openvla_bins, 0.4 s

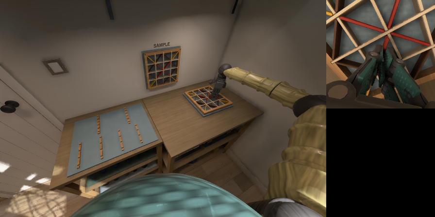R 447 -116 950, -1 72 70, 37 -64 67, 5. Base. Camera 1461, 0 -71 -70

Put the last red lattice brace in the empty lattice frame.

127 132 132 128 128 128 0 128 128 128
